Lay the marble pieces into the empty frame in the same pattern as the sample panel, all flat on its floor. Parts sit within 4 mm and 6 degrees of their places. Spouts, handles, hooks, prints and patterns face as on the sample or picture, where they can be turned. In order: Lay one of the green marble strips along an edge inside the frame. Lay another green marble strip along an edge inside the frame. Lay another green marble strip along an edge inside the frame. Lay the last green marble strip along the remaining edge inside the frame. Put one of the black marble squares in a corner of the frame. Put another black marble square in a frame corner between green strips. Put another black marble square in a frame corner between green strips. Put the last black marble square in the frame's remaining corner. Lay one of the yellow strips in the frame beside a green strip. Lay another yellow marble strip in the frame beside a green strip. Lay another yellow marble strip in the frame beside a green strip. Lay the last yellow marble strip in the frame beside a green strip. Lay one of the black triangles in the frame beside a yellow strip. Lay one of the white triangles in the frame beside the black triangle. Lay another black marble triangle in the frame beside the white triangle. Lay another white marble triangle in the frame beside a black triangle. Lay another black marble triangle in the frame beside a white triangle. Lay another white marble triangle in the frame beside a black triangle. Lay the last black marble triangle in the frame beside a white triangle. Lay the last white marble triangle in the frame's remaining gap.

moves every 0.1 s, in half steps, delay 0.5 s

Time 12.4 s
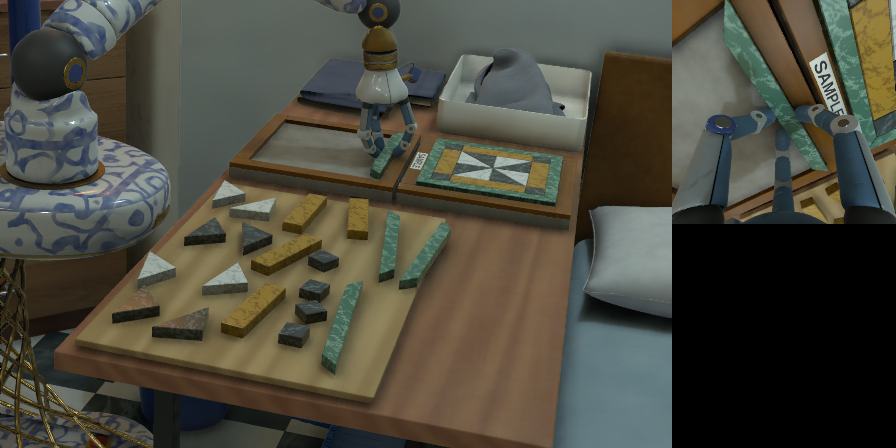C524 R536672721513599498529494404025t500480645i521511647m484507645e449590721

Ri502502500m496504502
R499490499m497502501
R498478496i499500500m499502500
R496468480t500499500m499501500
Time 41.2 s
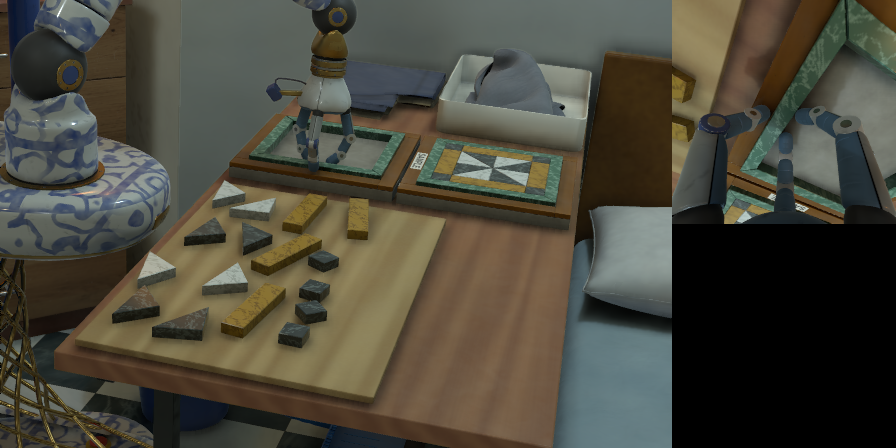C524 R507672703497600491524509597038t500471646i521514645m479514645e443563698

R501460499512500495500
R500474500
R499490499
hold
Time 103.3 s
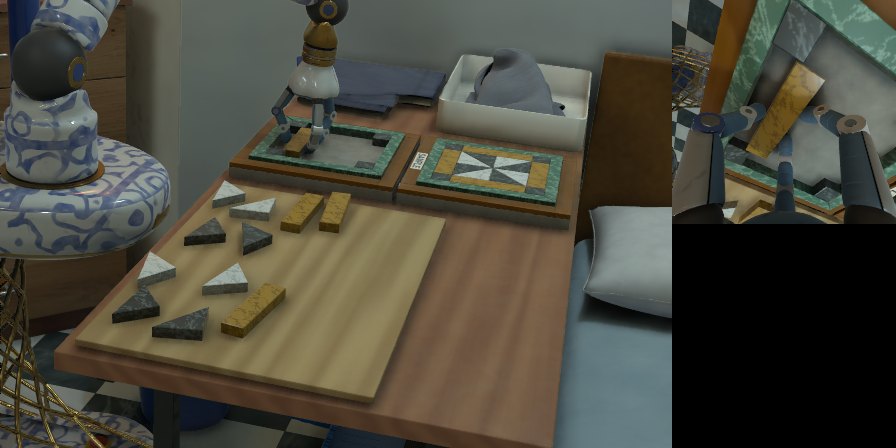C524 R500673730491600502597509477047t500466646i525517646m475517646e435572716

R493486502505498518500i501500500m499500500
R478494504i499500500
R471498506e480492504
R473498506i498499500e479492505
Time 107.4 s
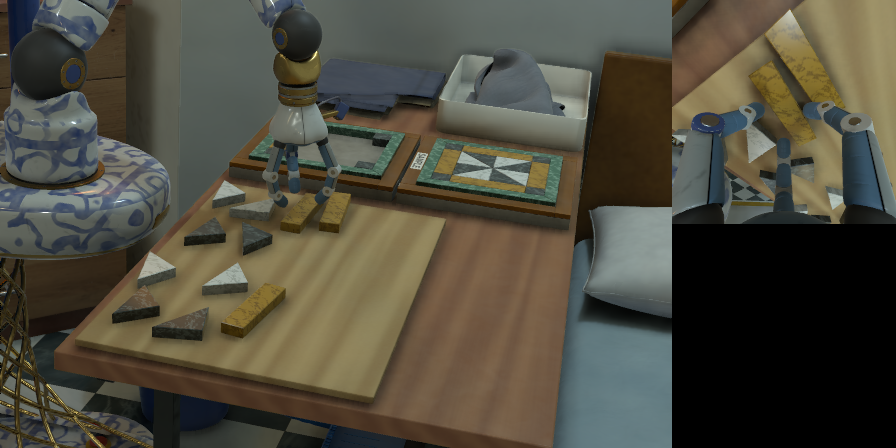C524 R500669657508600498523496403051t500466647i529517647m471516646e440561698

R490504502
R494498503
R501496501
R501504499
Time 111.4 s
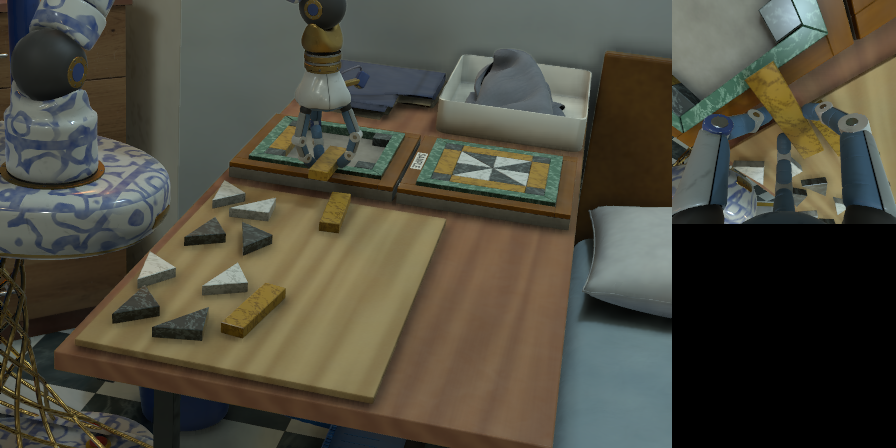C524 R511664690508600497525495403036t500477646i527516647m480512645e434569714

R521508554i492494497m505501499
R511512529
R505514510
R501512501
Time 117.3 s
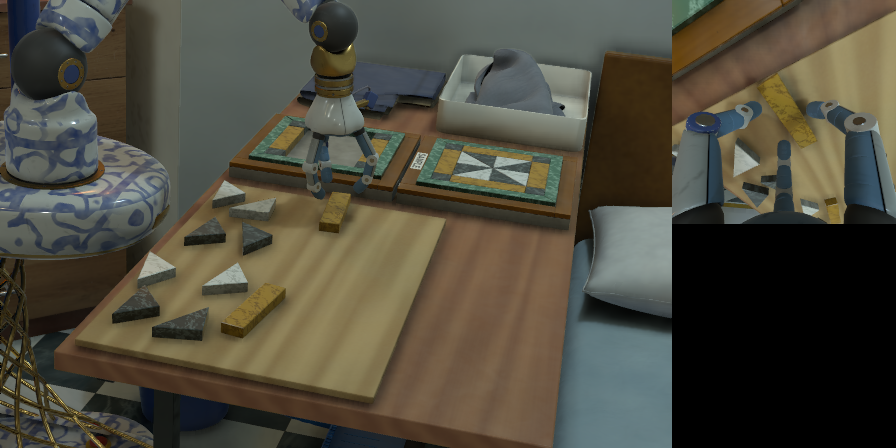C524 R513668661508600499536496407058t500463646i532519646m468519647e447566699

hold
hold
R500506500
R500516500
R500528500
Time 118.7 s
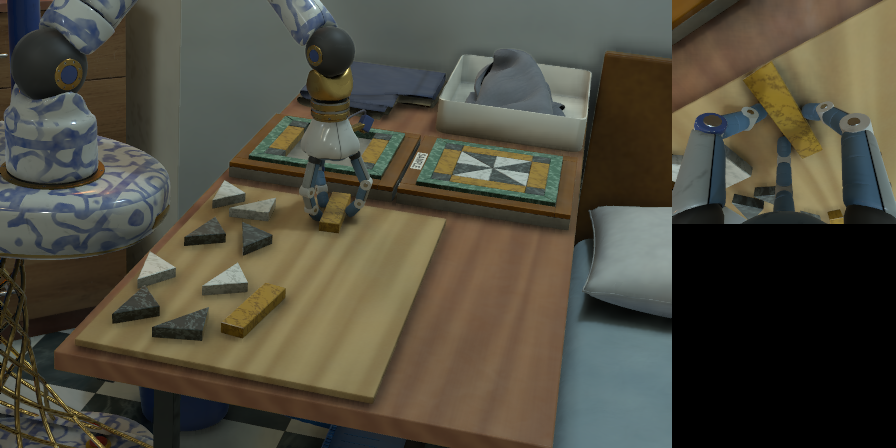C524 R512675659507600499536496407042t500472647i526515647m476514647e451568699

R500480500i491495497
R500470503500498500500t500504499i491494497
R501460520500490500500
R501456541500478500500m506501498
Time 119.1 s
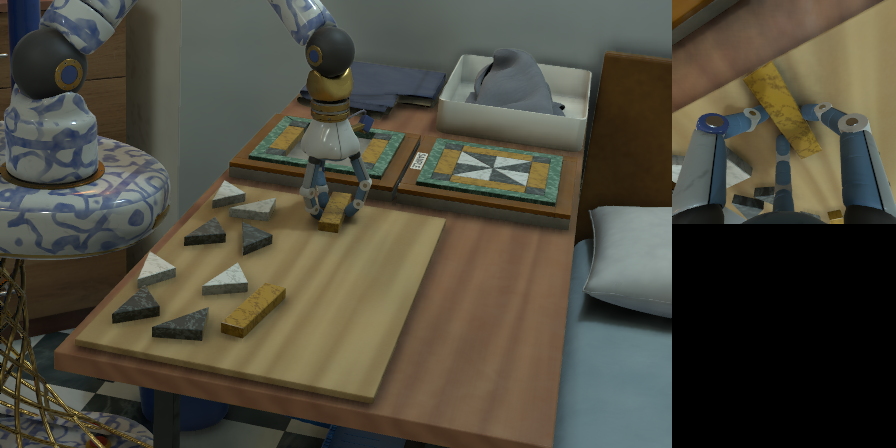C524 R512675659507600499536496407039t500473646i526515646m477511645e451568699

R502466572500460500500e464484513
R502482596500446500500e465490517
R503492616501438499500e470492519
R502496623501434499500
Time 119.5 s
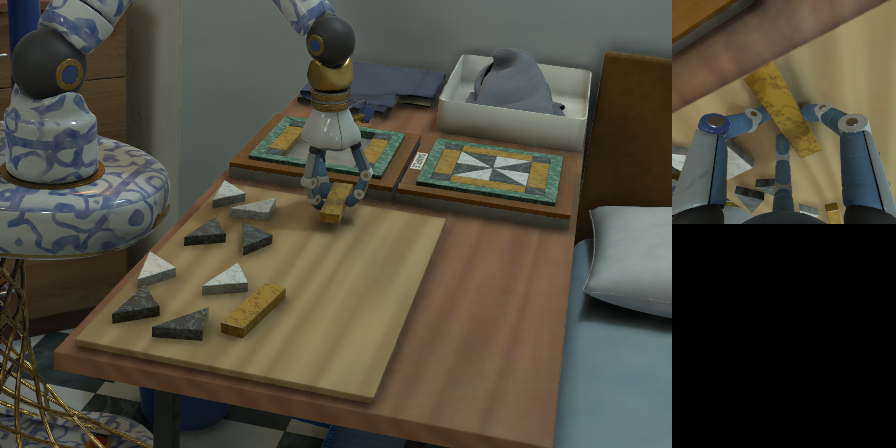C524 R512670660507600499537496407038t500474645i526515646m478511646e449567698

R504500627501430499500
R505500626503430500500
R504498627503430500500e497514521
R504498627501430499500e501520525
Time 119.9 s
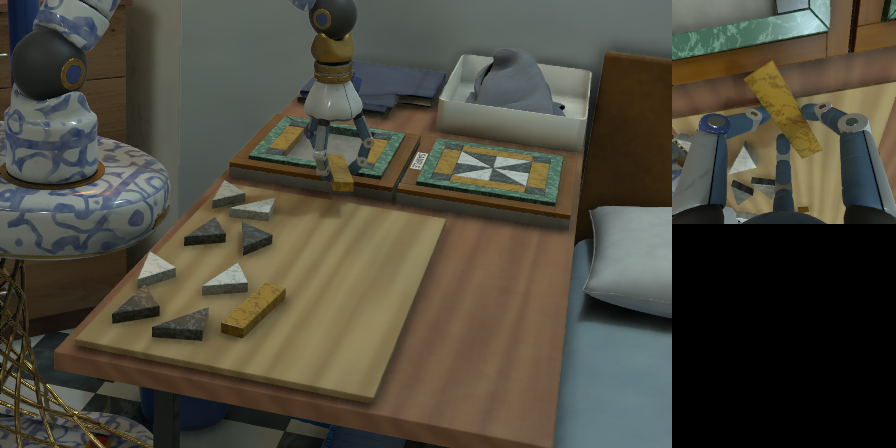C524 R513664681508600502570496429038t500475645i526515646m478511645e439563702

R503500622501434499500e508524524
R504500612503438500500t500503499i491494497m505502499e512526522
R503504592503450500500
R502508564503466500500
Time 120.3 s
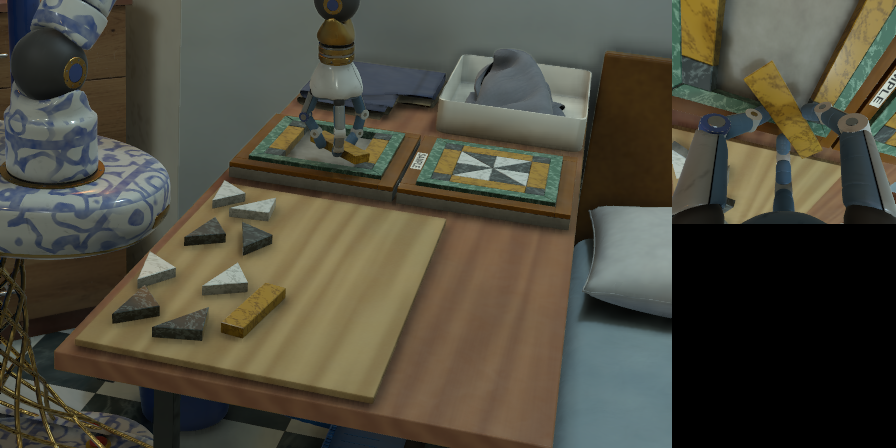C524 R514664706506600505595496468038t500475645i526515646m478511645e437563705

R502510534503482500500i491495497m505497498
R502514513503492500500
R500512503
R499510499m505499498
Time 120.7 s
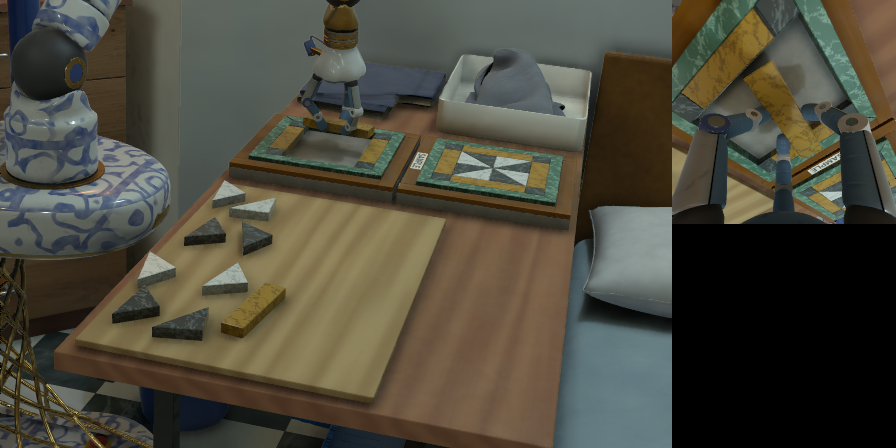C524 R514665734503600508598495520038t500475645i527515646m479512645e439570712

Rt500504499m505500499
hold
Rm505501499
Rt500503499i491494497
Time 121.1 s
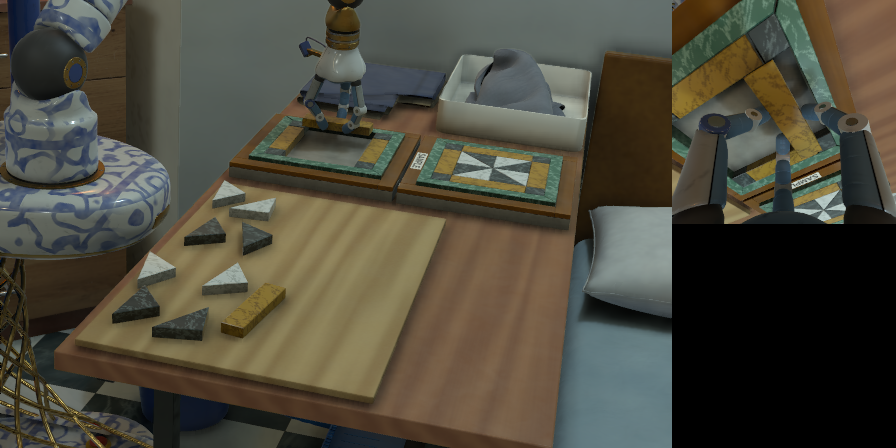C524 R514667739502600509596495529037t500475645i526515646m478510645e441572713

hold
hold
R503500497497498500500
R506504497
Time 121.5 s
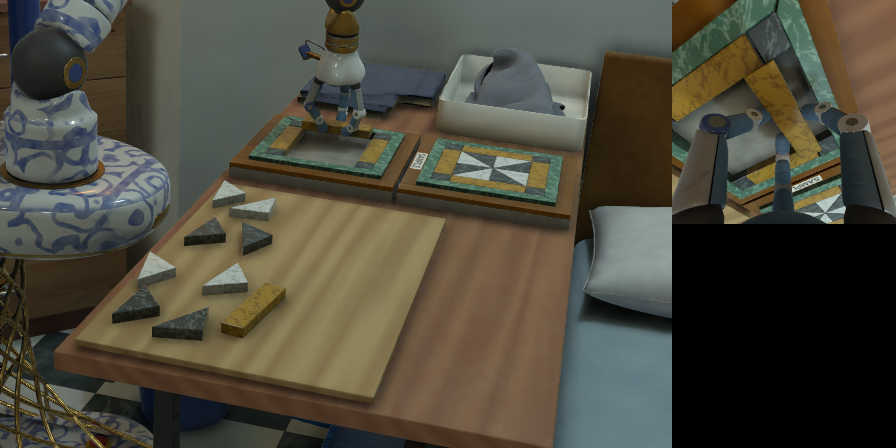C524 R514668739502600510596495529037t500475646i526515646m479510645e441572713

R503514497499498501500
R500522500
R499520501
R500512500t500502499i494495498m504501499
R500506497t500501500i498498500m501500500
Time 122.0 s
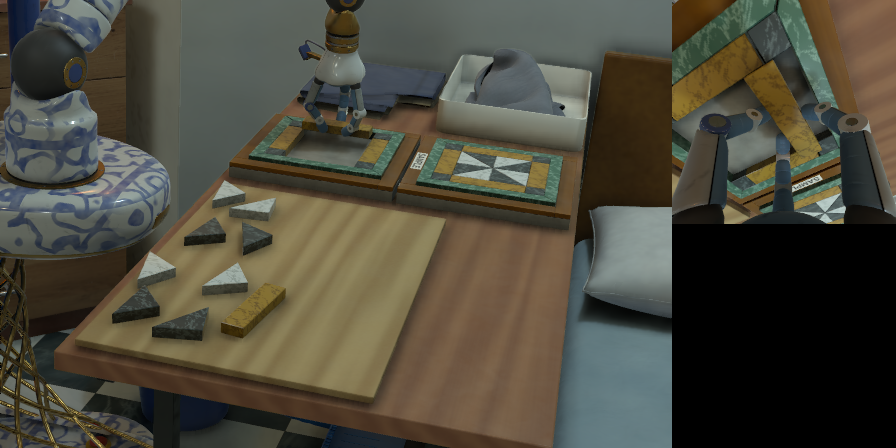C524 R515668739502600508595496530037t500475646i526515646m479511645e442573713

Rt500499500i500501500m499500500
R500500500t500499500i501501500m499501500
Rt500498500m498502500
Rt500497500i502501500m498502500
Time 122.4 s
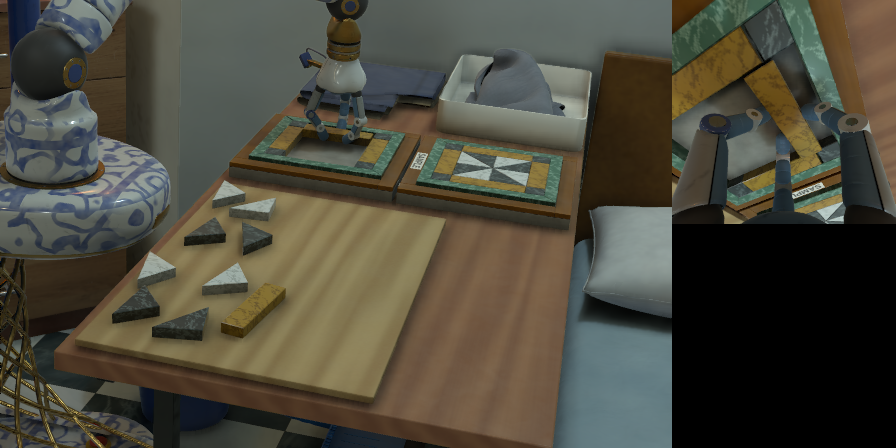C524 R515673739501600508595496530037t500475646i526515646m479511645e443575714

Rt500493500i505503499m493505500
Rt500491501i506504500m492506501
Ri504502500
Ri501500500m495504501
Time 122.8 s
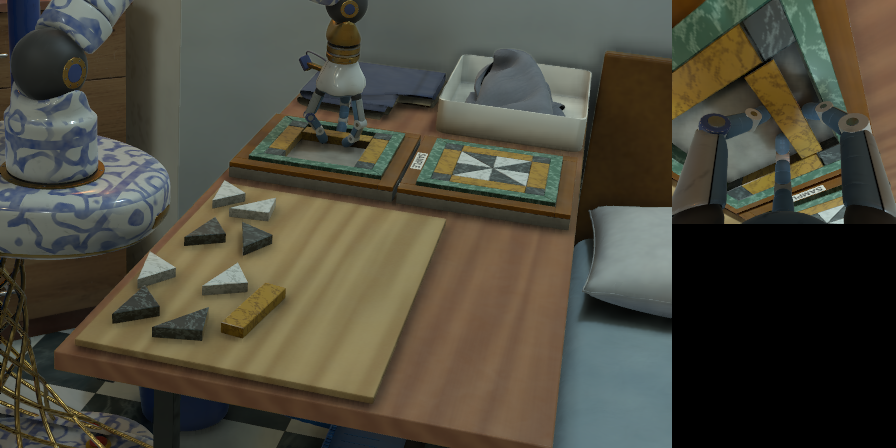C524 R515673738501600508595496530040t500474646i528516647m478511645e443575714

Rt500498500
R499496499506502497500
R500488497517504493500
R503484506519504493500
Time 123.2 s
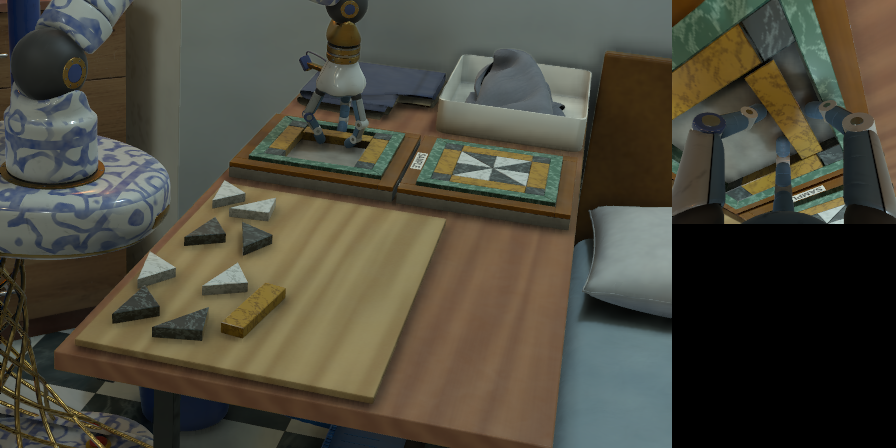C524 R515673738501600508595496530054t500466646i533519647m471516646e443575714

R505490524
R507498534503500500500
R506502529
R505500521
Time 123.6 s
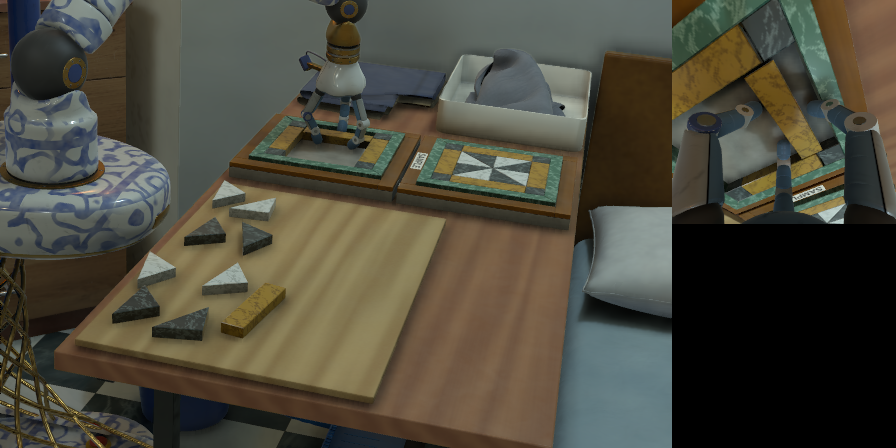C524 R515673739503599512595494529059t500463647i533519647m468518646e442572712

R502500513
R502498507
R500498503
hold
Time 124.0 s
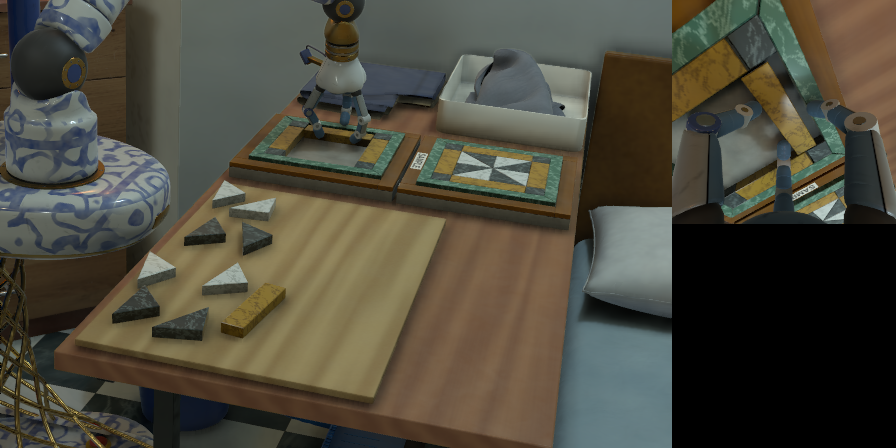C524 R516671744505598518596490527059t500463647i533519647m468518646e443573712

hold
R499490501m501501500
R499482499e492494500
R496472483500502500500m501502500e488486495
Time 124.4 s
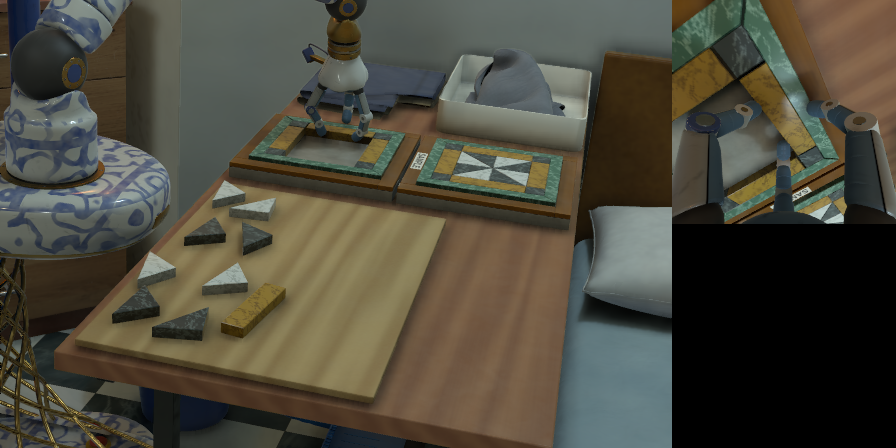C524 R517671746505598518596490528060t500462647i533519647m467518646e443574712

R495470461499504501500m500501500
R489476431499508501500
R485486406497512503500m500499500
R483494390494512503500
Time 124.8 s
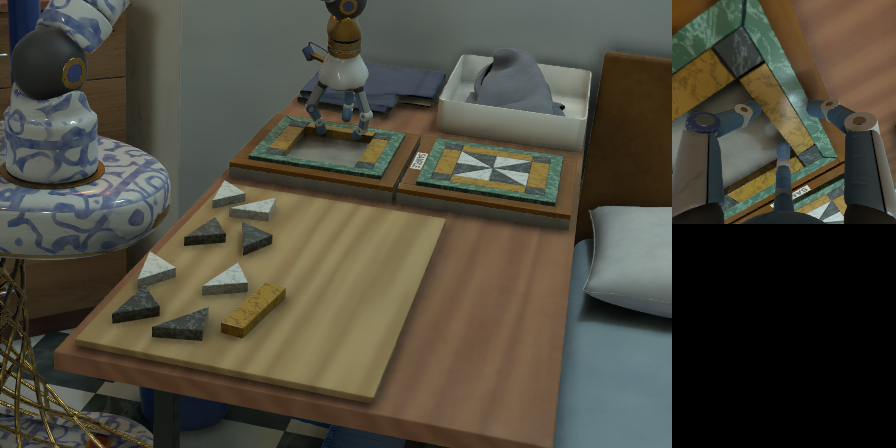C524 R517669746505598519596490528060t500462647i533519647m467518646e443573712

R483500382494512503500e490468464
R481500378496514504500e492472464
R479500376496514504500e495474461
R479500376494514503500e498478460
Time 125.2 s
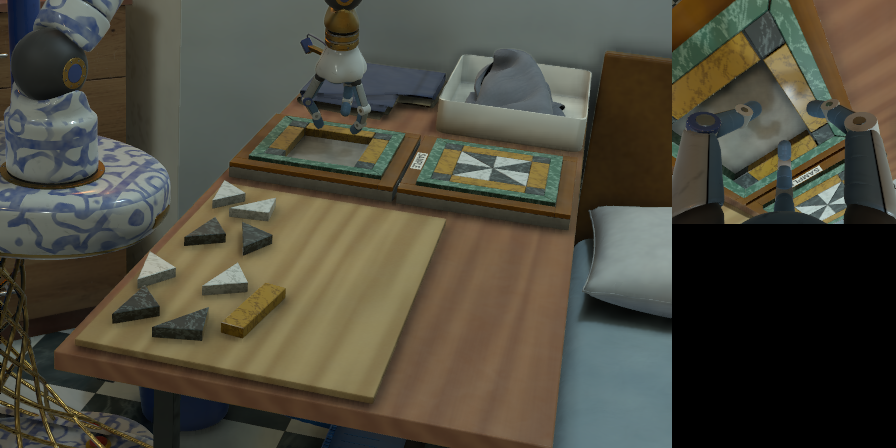C524 R514664732505598517597491522059t500463647i533519647m468519646e440566706

R482500376493514505500
R481500378495514506500
R481498378496514504500
R481498378494514503500e511494467
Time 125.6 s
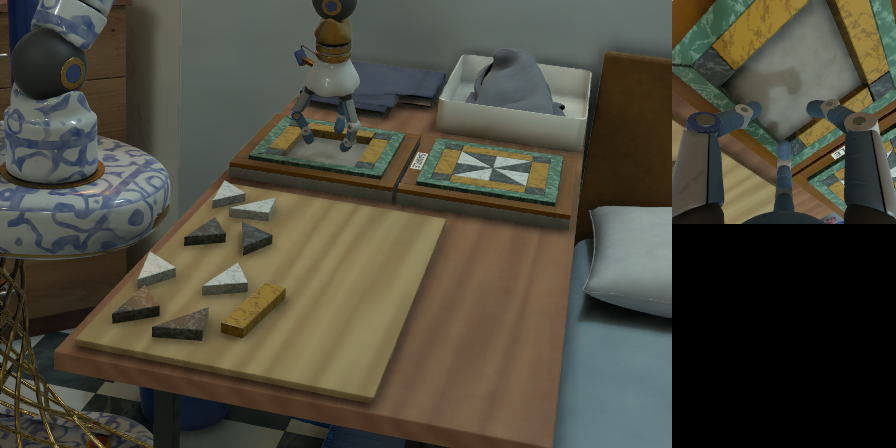C524 R510664705505599514599493512059t500463647i533519647m468519646e438559697

R481500378493514505500e515498471
R482500379495514506500e522502469
R484500378496514504500e525504466
R482500379496514504500e529506464
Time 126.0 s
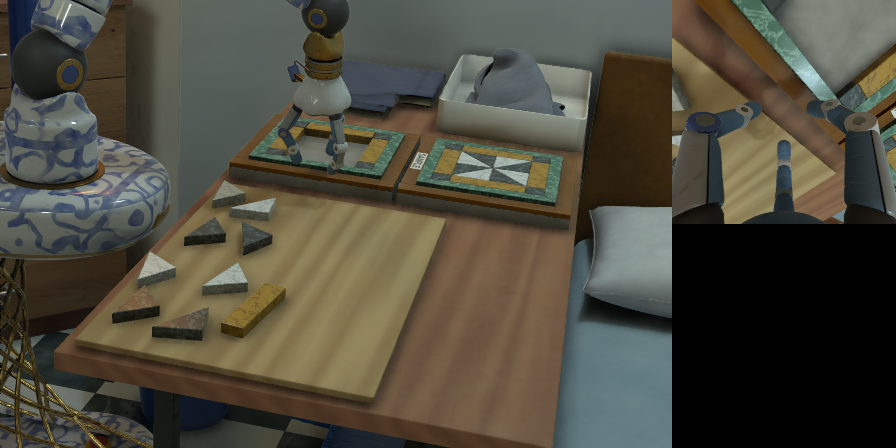C524 R506664678503599511600496502059t500463647i533519647m468519646e439555688

R481500378496514504500e533510463
R481500378496514504500e535514461
R482500379496514504500e536518457
R482500379496514504500e540522453
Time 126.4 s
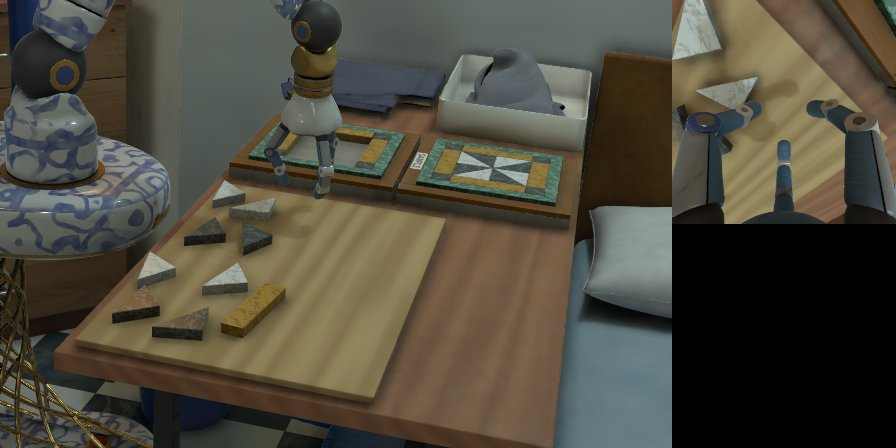C524 R502664651501600508600499491059t500463647i533519647m468519646e443555680

R481500378496514504500e541524448
R482500379496514504500e538528443
R482500379494514503500e536532439
R484504380496514504500e535538434
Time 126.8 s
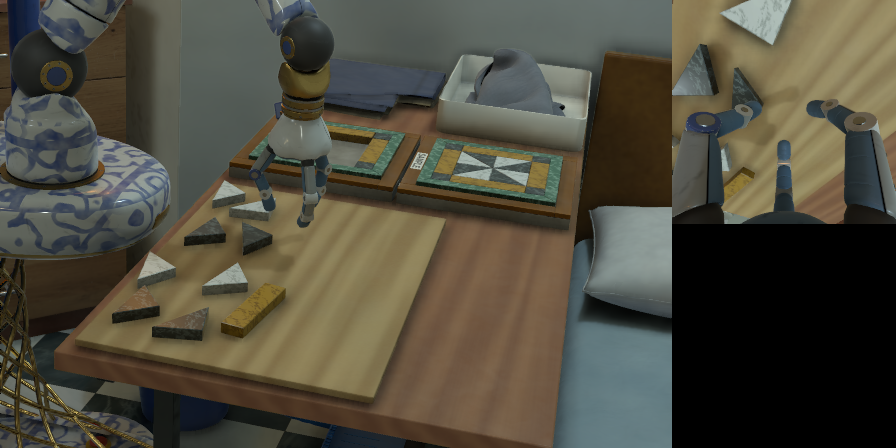C524 R498664624499600506598502481059t500463647i533519647m468519646e451558671

R484510386497512503500e533542430
R485516403497510503500
R488518427496508502500
R495518458
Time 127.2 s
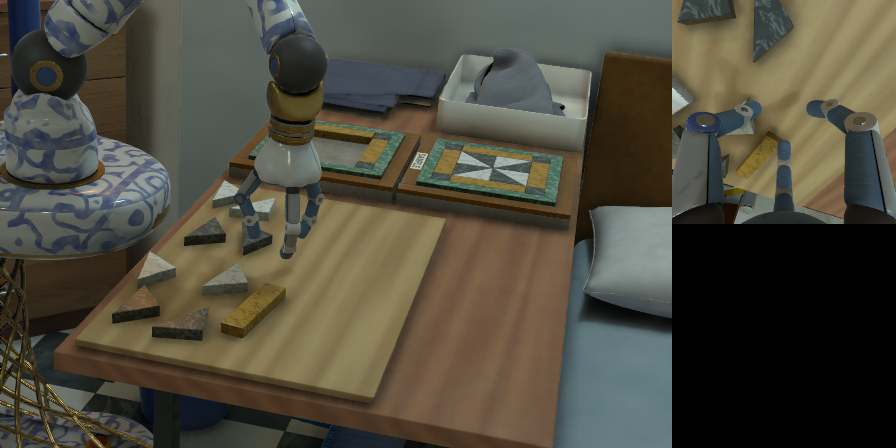C524 R493664597496600504595505470059t500463647i533519647m468519646e460564658

R498512482499502499500
R500506494
hold
hold
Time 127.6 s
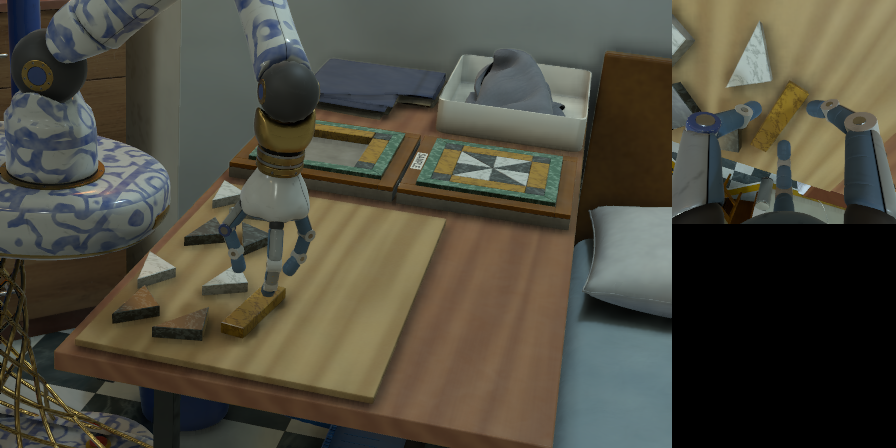C524 R490667576493600504592508463059t500463647i533519647m468519646e466573643

hold
hold
R499506499
R497516497
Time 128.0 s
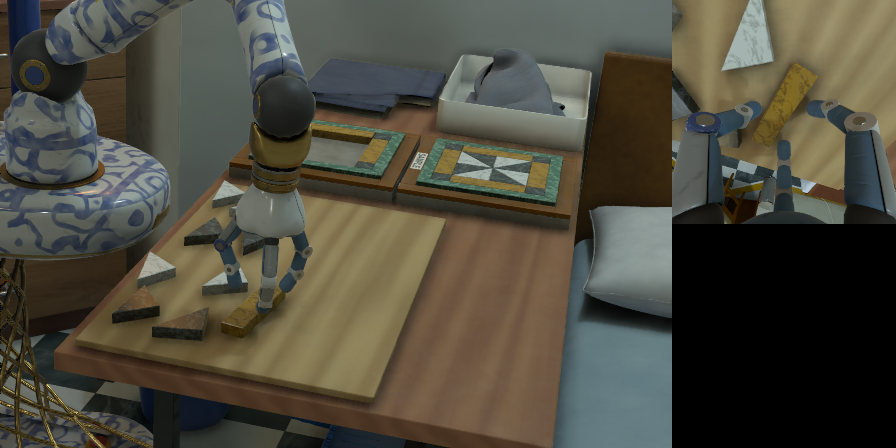C524 R490669573494600503592507462059t500463647i533519647m468519646e466575641

R497528497
R499532499t500503500i498499500m502499500
R500522500t500508500i493496500m507496500
Rt500512500i490494500m510494500
R500500500t500511500i490494500m510494500
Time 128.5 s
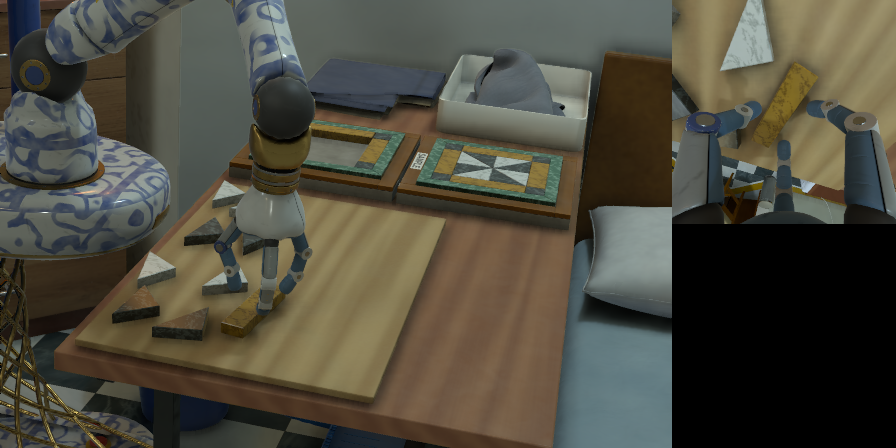C524 R489671573494600503592507462059t500463647i533519647m468519646e467575641

Rt500503499i496498499m504498499
Rt500505497i494496497m506496497
R500500500
R500496500t500509497i494494497m507494497
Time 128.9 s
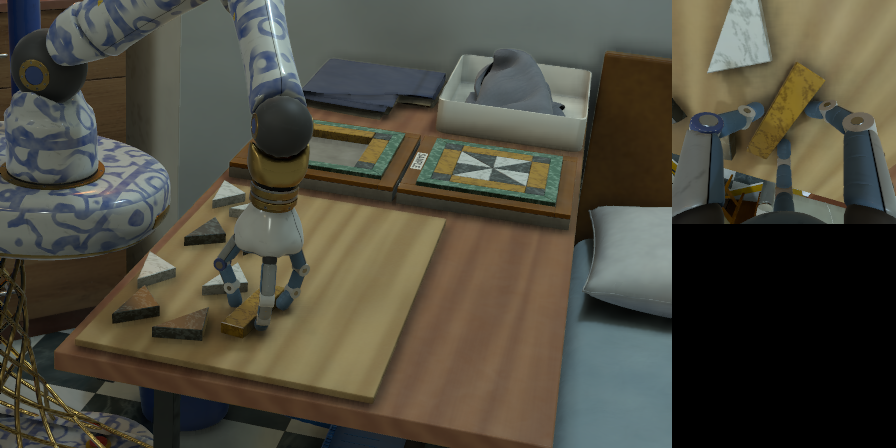C524 R489675573494600503592507462047t500470647i528516647m473516647e468577640

R500490500m505494499
R500480500t500509498i496494499m504494499
R500470503500498500500t500508498
R501460520501492501500
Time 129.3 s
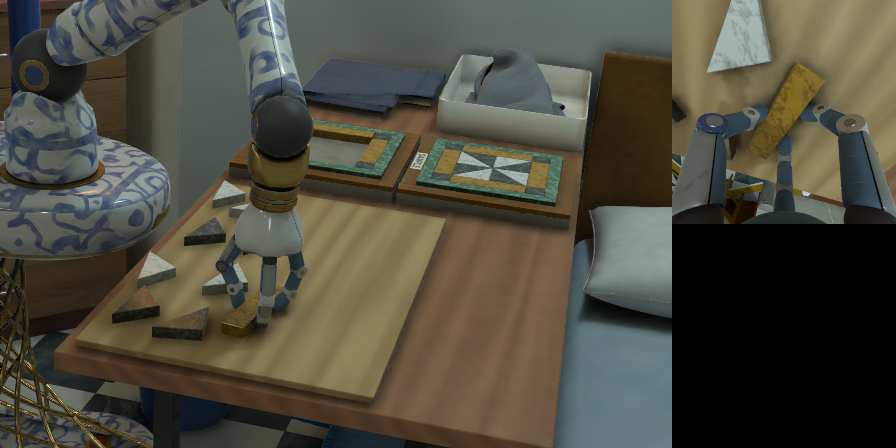C524 R489676573494600503592507462040t500471646i523514646m477515646e468577640

R505454539500486503500e486472539
R511464569499476501500i497494498m503493498e483466558
R513480593500468500500e477460568
R514492610500462500500i494496497m506495497e471460571
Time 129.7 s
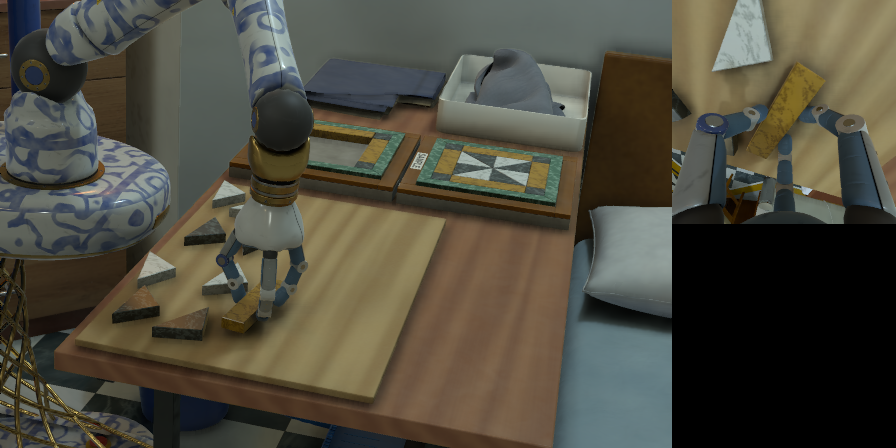C524 R489672573494600503592507462038t500471647i522514646m478514646e467575641

R516498620501460501500e465464571
R516498622501458501500
R516498622501458501500
R515500624501458501500
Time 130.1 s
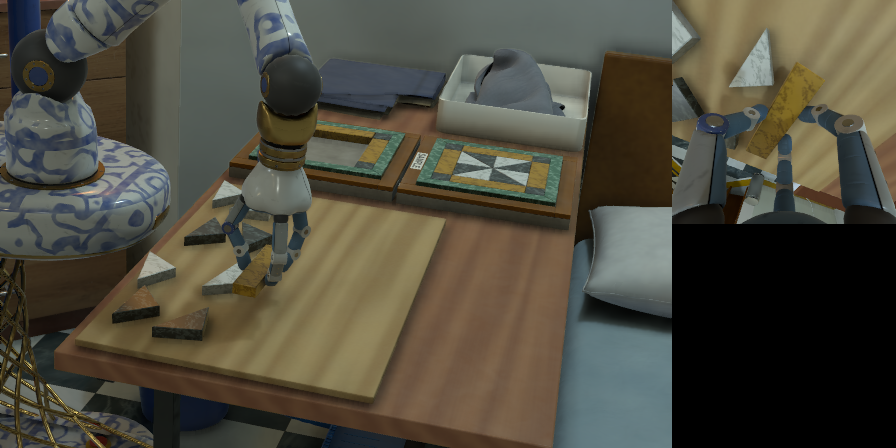C524 R491665584493600502597507475038t500471647i522514646m478514646e464570648

R516500622501458501500i497495499m503495499e463480553
R516498620501458501500e469486550
R515498621501458501500
R516500622501458501500
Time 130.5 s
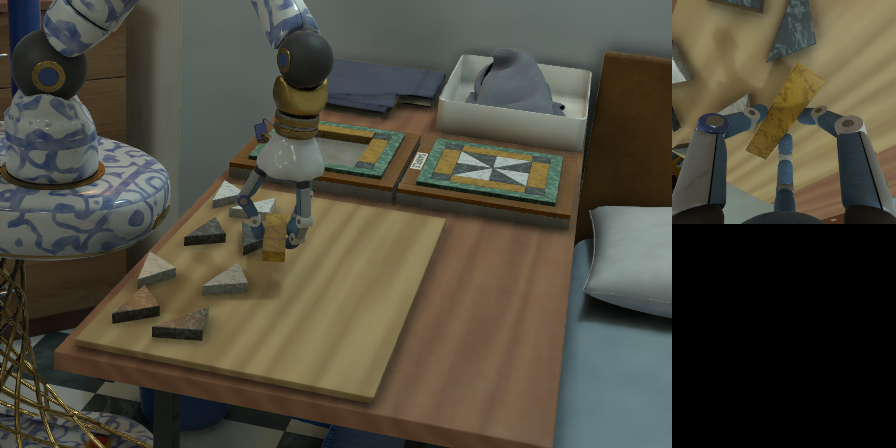C524 R495664614493600499599507510036t500471647i520514645m480514645e453559667

R516500622501456501500
R516498622500456500500
R515498621500458500500e484506542
R518500621501458501500i498494498m503494498
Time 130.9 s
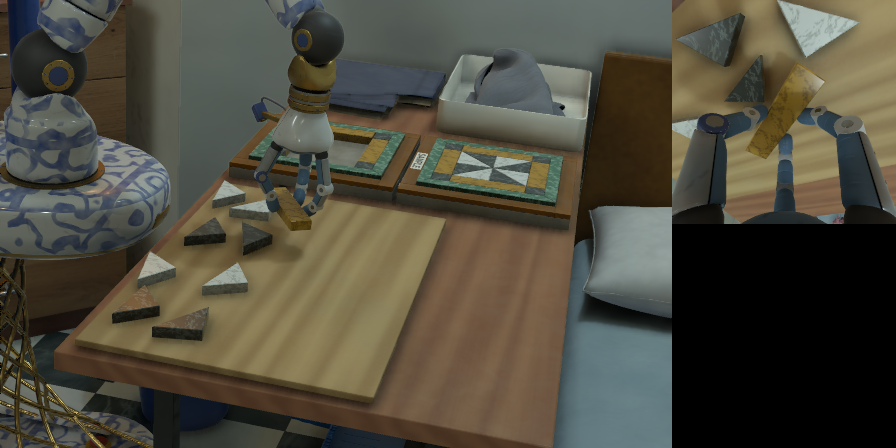C524 R499664641493600496591508541036t500471647i520514645m480514646e445555678

R518500621501458501500
R518498621500458500500
R515498621500458500500i497496499m504495498
R516500617503460500500e501522541
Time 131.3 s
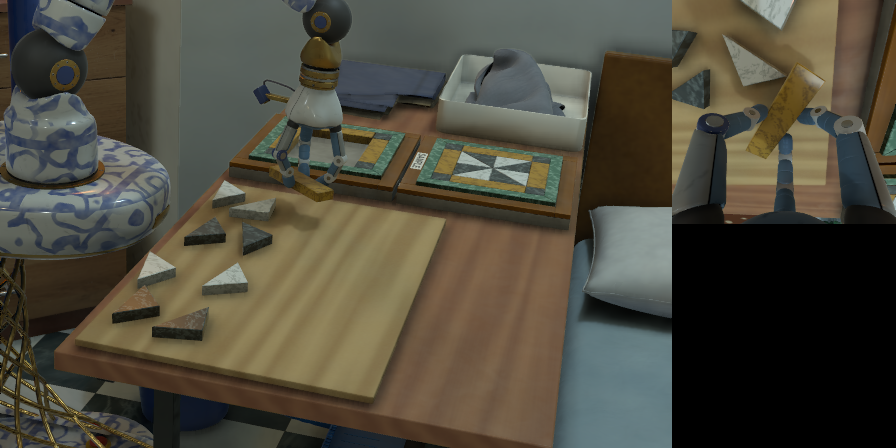C524 R502664668494600493572509568036t500471647i520514645m480514646e440555686

R514500607503462500500
R512504586501470499500
R507508561501480499500
R506512532500488500500
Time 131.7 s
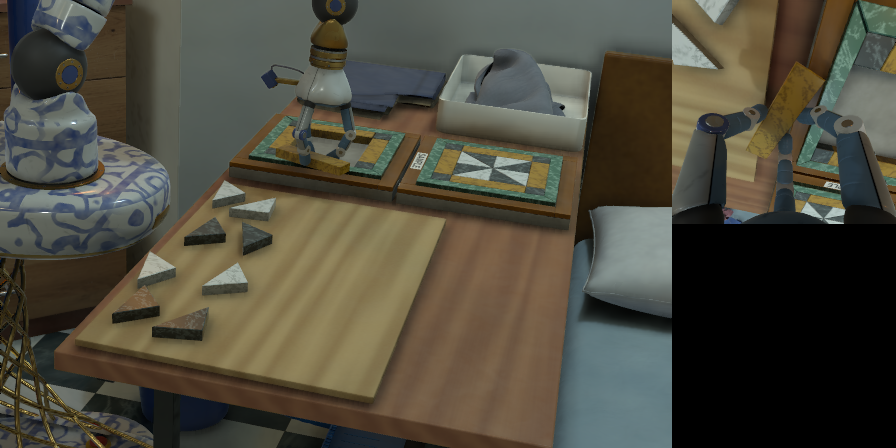C524 R506664695495599491546510588036t500471647i520514645m480514646e440559694

R502514513
R500512503
R501508499503500500500
hold
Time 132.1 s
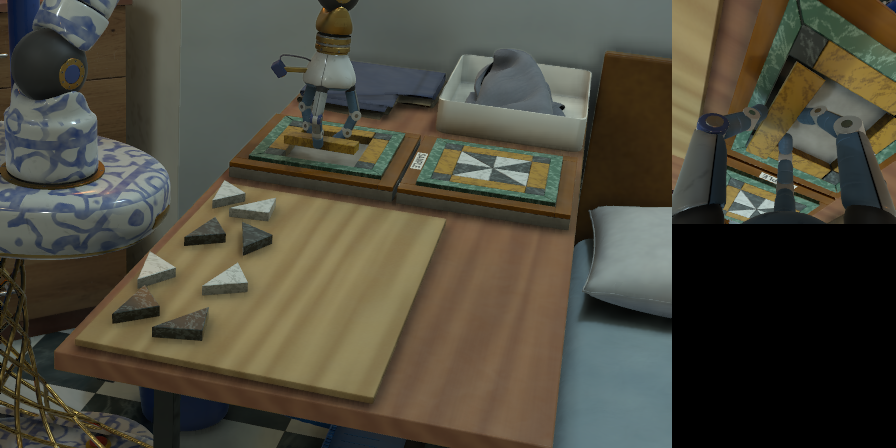C524 R508665714498600491525510596036t500471647i520514646m480514646e441563702

hold
hold
hold
hold
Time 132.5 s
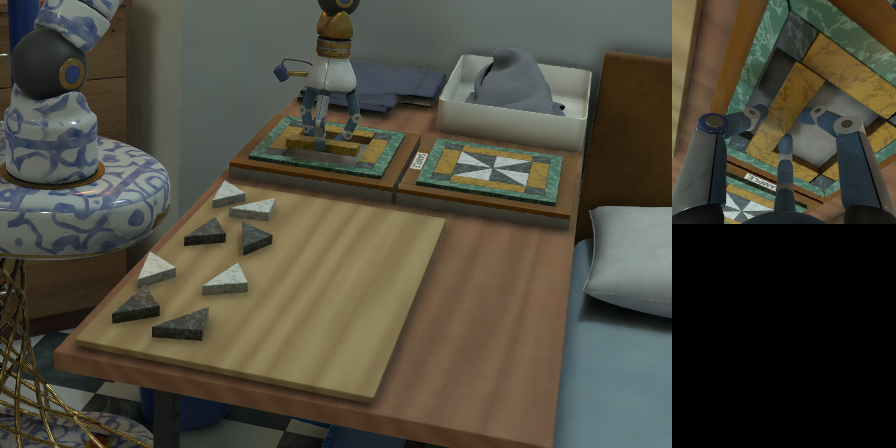C524 R509668716498600490523510597036t500471647i520514646m480514646e442565703

R499500499501500499500
R498504496504500498500
R500514497
R500522500
R500520500
R499512499i497496498m504495498
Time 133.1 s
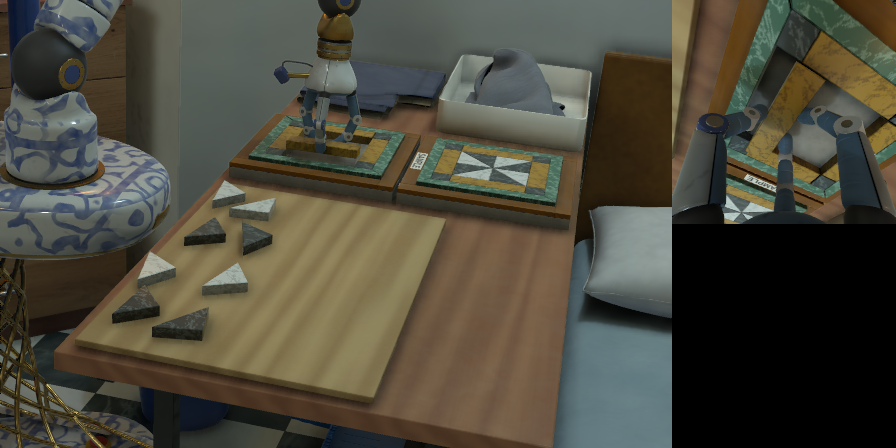C524 R509668716498600492523509597036t500471647i520514646m480514646e442565702

R499506499t500504498i500498499m500498499
R500504500t500497499i507502500m493502500
Rt500492500i512504501m488504501
Rt500492500i513504501m487505501
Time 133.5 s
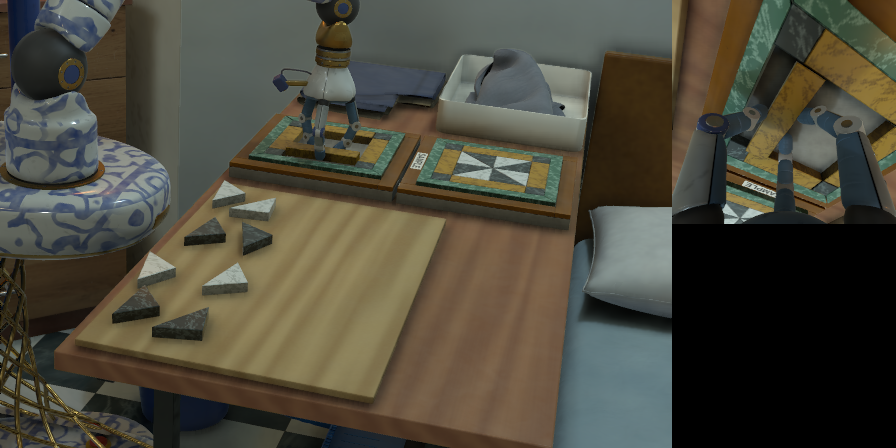C524 R509672716498600493523507597036t500471647i520514646m480514646e443566703

hold
Rt500498500i503502501
hold
Rm497501501
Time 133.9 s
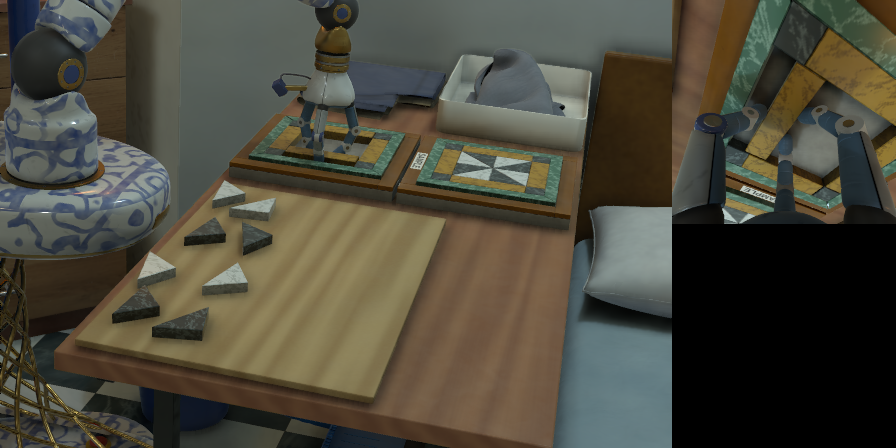C524 R509673715498600493523507597045t500468646i525516646m475515646e444566703

R500498500499500501500m499500501
R501492501486500504500m500500501
R500486500475500504500m501499500
R495488488482500502500
R493496469e490496502
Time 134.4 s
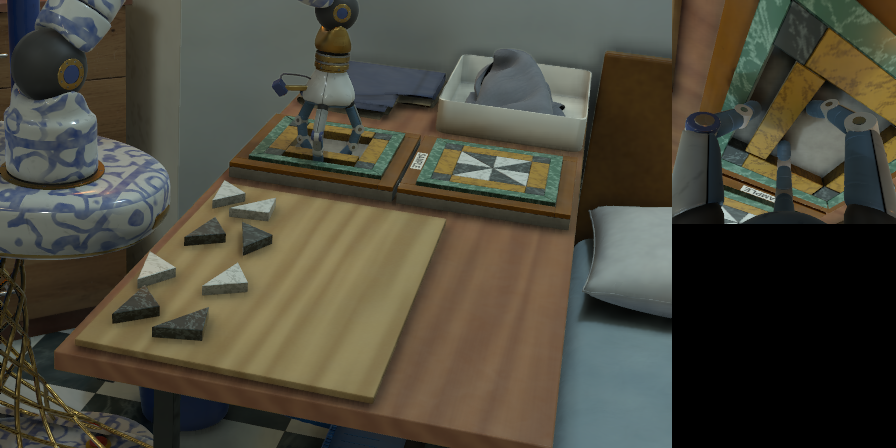C524 R509673715498600493523507597060t500462646i532518647m467519646e444566703

R493500466m501500500e493492496
R493500478e495492493
R495500485e497494494
R497498489497500500500e500496497
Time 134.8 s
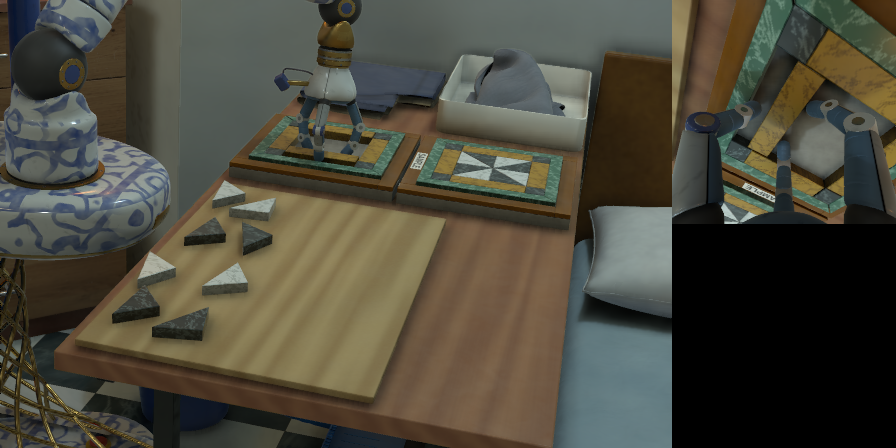C524 R509671715496598482522518596060t500462646i532519647m467519647e443568707

Re501498499
R500500497i500498499
Rm500498499
Ri500497499m500497499
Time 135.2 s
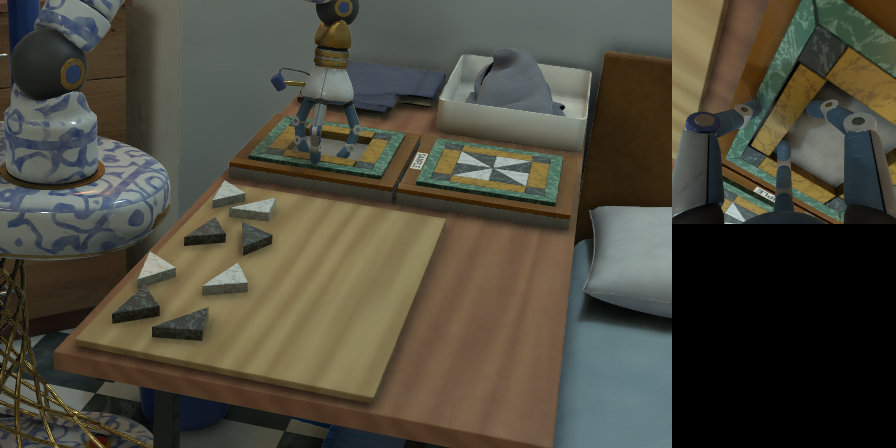C524 R507671709496598481523519596060t500462646i532519647m467519647e442567705

R500498497503500500500
R500486497510500498500i500496500
R498470496520500496500m500496500
R498462496525500496500i500496500
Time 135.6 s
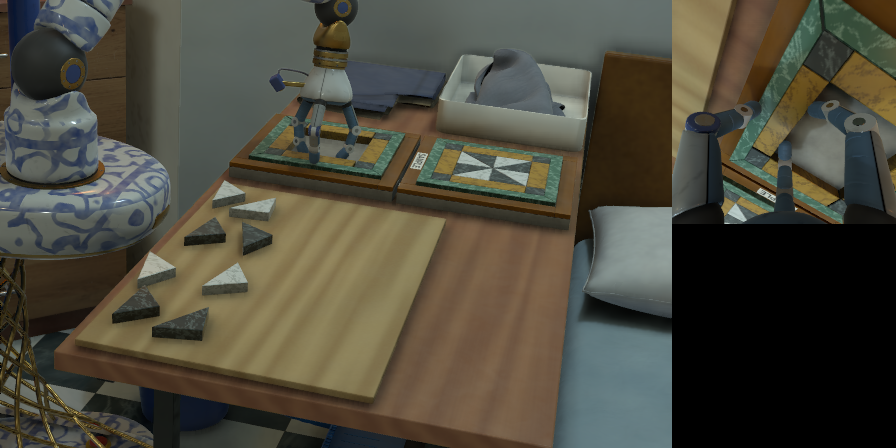C524 R507671708496598480523520595061t500462646i532521647m467521647e442566705

R500462497525500496500i500498500m501499500
R500476500517500496500i500501500m500501500
Rm500502500
Ri500502500
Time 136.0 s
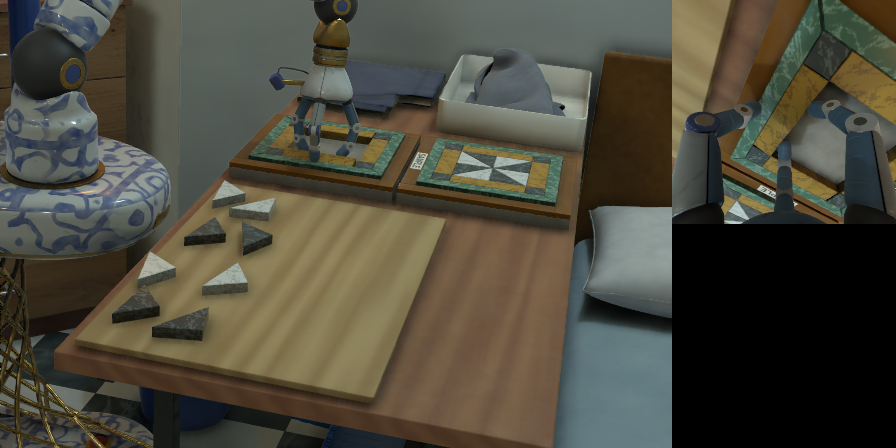C524 R507669708497599485523515596060t500462646i533519646m467519646e442565703

hold
hold
Rt500494502i505504502m495503502
Rt500479504i518511504m482511504
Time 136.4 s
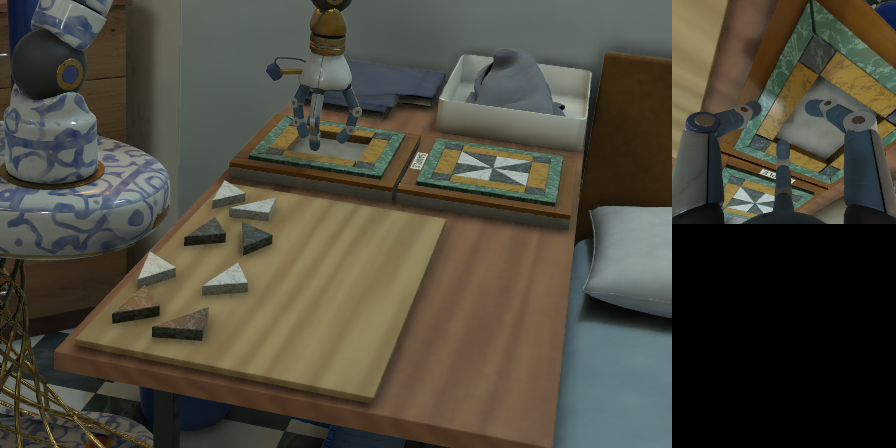C524 R507663708500600500523500597058t500462646i533517646m468517646e439558694

Rt500465502i530518502m470518502
Rt500466499i532519498m468519498
Rt500475496i523513496m477513496
hold
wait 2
